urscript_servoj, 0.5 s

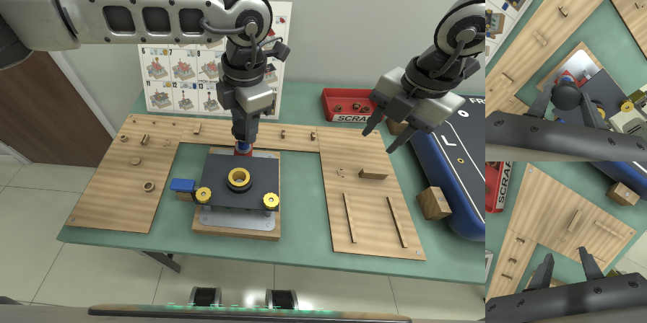R joints 90 62 -91 113 -91 89 103, 403 -266 144, 0 0 -100, -79 -61 0, 45. L joints 94 16 -96 94 -86 84 -163, 423 8 143, 0 0 -100, -87 -49 0, 50. Torso joints 413. Base. Head 2 55. Camera 112 2 467, 57 2 -82, 3 -100 0
servoj([1.5676, 1.0903, -1.5871, 1.9756, -1.5806, 1.5518, 1.7941]) # right
rq_move(150) # right
servoj([1.6461, 0.2757, -1.6832, 1.6343, -1.5027, 1.4743, -2.8508]) # left
rq_move(140) # left
set_torso([0.413])
set_base([0.000, 0.000, 0.0000])
set_head([0.0281, 0.9601])

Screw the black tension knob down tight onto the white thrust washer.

servoj([1.6702, 0.2724, -1.7131, 1.6344, -1.4810, 1.4498, -2.3470]) # left
rq_move(112) # left
set_head([0.0302, 0.9584])
